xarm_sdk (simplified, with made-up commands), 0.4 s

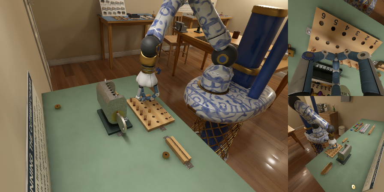R 433 -70 64, 0 -1 -100, 10 99 -1, 6, tips 0 -11 132, 10 5 131, -10 6 131. Base. Camera 767 443 514, -44 -69 -58, -87 49 7
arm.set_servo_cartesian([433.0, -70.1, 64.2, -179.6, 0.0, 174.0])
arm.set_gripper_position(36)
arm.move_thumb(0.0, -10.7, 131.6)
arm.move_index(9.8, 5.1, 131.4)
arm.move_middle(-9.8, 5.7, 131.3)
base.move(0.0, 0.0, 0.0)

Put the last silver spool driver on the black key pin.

arm.set_servo_cartesian([472.1, -79.1, 116.0, -179.6, -0.1, 158.4])
arm.set_gripper_position(0)
arm.move_thumb(0.0, -4.4, 127.4)
arm.move_index(0.5, 0.8, 124.6)
arm.move_middle(-1.0, 0.4, 125.3)
